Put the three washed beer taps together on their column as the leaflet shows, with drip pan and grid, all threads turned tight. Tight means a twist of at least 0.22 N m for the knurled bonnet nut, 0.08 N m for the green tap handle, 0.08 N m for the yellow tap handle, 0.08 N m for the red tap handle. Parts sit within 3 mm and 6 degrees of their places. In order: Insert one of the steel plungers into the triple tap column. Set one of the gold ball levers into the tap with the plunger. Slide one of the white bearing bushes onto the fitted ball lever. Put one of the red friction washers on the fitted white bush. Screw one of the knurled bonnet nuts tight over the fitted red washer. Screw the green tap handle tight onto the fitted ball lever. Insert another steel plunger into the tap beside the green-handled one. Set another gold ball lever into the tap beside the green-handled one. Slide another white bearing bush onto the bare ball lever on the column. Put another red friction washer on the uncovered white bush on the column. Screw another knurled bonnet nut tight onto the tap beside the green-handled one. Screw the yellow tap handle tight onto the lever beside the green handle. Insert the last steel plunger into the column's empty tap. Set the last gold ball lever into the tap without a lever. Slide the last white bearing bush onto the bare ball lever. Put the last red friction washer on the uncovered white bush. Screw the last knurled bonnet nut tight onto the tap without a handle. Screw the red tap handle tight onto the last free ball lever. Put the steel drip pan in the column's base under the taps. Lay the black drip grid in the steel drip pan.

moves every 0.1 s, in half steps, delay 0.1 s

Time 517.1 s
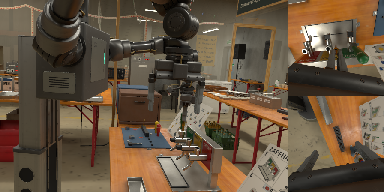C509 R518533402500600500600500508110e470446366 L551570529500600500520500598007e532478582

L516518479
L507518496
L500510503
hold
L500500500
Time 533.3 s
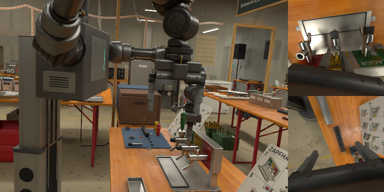C509 R518533402500600500600500508110e471446366 L555590523500600500520500598028e535494574

L493460504
L483450508500500500510
L457454521500498500500
L432466536500496500500e490474553
L421492565e485490574
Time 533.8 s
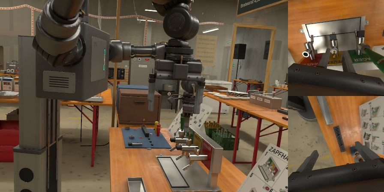C509 R518533402500600500600500508110e471446366 L549580525501600500519500598038e535488578

L426514588501496501500e480504593
L437532608500494503500e469522605
L446540618499494501500e459524612
L449542621500494500500e451528614
L449540621500496500500e441526613
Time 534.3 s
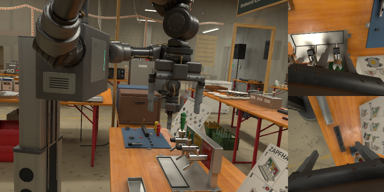C509 R518533402500600500600500508110e470446366 L533585551501600500515500599038e528490602

L449544619501496501500
L449540619501494501500
L448542620501494501500
L449542621500494500500
L452542621
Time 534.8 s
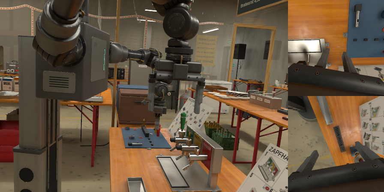C509 R518533402500600500600500508110e471446366 L519596581500600500510500599038e509498631

L452542621500496500500
L453540620500494500500
L455540622500494500500
L458538622500494500500
L458538619
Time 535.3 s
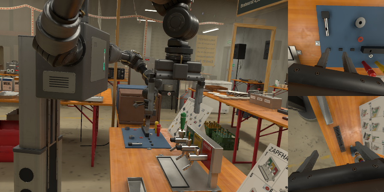C509 R518533402500600500600500508110e470446366 L507607613500600500506500600038e479502651

L464540608501496499500
L470540585501496499500
L483534555
L492524527
L498512507
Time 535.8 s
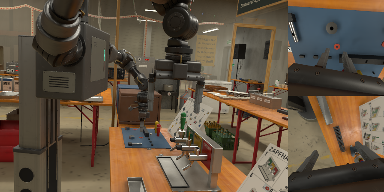C509 R518533402500600500600500508110e470446366 L500617635500600500503500600038e463502657

L500504500
hold
hold
L500508500
L500518500
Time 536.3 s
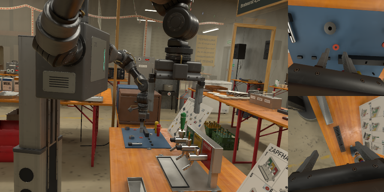C509 R518533402500600500600500508110e471446366 L500618636500600500503500600038e463503657

L500532500
L500540500
L501538499
L500532500
L500520500
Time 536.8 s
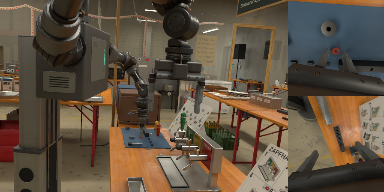C509 R518533402500600500600500508110e471446366 L500627636500600500503500600038e468506655

L500510500
L500504500
hold
L500500500500500500495
L500500500
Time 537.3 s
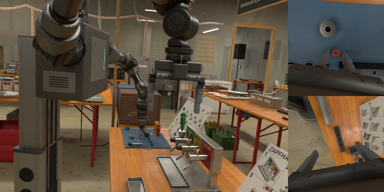C509 R518533402500600500600500508110e471446366 L500629636500600500503500600038e470508654

L500500500500500500495
hold
L500500500500500500495
hold
L500500500500500500495
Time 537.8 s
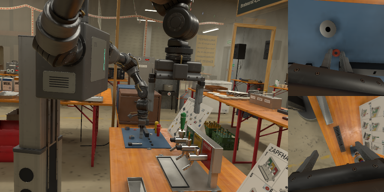C509 R518533402500600500600500508110e471446366 L500629636500600500503500600023e470508654

hold
L500500500500500500495
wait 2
L501490499
L503478494
L512464475
L523452448500502500500
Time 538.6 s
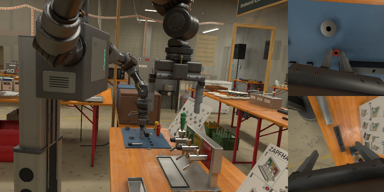C509 R518533402500600500600500508110e471446366 L500627635500600500503500600022e469507655

L538448421500504500500
L549448400500504500500
L553448390501504501500
L551448387501506501500
L548446384499506501500
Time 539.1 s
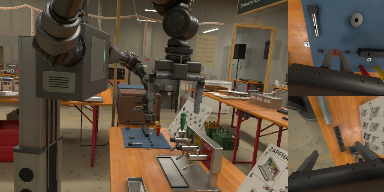C509 R518533402500600500600500508110e471446366 L510614615501600500505500600022e479506651

L544444385499506501500
L541442385e598484435
L541442383500504500500e603474423
L541444383500506500500
L541444383500506500500
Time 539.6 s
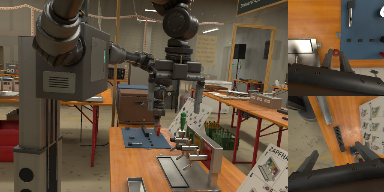C509 R518533402500600500600500508110e470446366 L521599585500600500510500599022e503503636

L539444384501504501500e588450398
Re500502500 L541442385500504500500e579442391
L548446387500506500500e565452393
L555452386499506501500e555448386
L566460392500506500500e546448386
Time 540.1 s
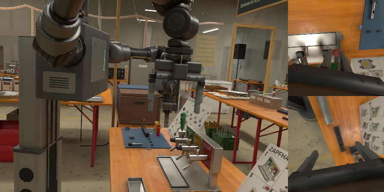C509 R518533402500600500600500508110e470446366 L532585555500600500515500599023e524492610

L576466396e536464392
L577474401499504499500e528484398
L572478411499504499500e520488404
L555496433499504499500
L534512457
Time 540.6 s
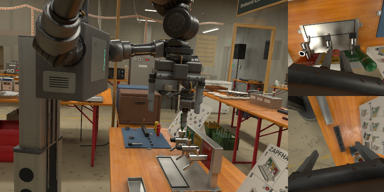C509 R518533402500600500600500508110e471446366 L551576528500600500519500598023e533483581

L516520482
L506518497
hold
L499504501
hold
